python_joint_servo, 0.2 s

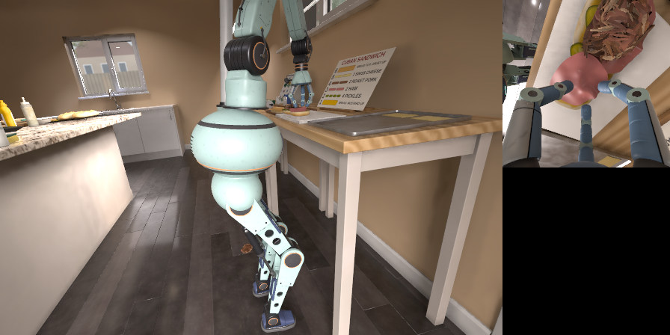R joints -39 16 128 -8 31 46, 275 237 944, 0 0 -100, 100 0 0, 43, tips 0 -31 147, 25 15 146, -25 14 146. Torso joints 289. Base. Camera -184 -825 1028, 16 93 -32, 98 -20 -9
arm.servo_j([-0.688, 0.271, 2.234, -0.146, 0.548, 0.807])
arm.gripper.move(0.043)
arm.move_thumb(0.000, -0.031, 0.147)
arm.move_index(0.025, 0.015, 0.146)
arm.move_middle(-0.025, 0.014, 0.146)
torso.move(0.289)
base.move(0.000, 0.000, 0.000)

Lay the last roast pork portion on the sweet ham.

arm.gripper.move(0.050)
arm.move_thumb(0.000, -0.033, 0.147)
arm.move_index(0.029, 0.017, 0.147)
arm.move_middle(-0.029, 0.016, 0.147)
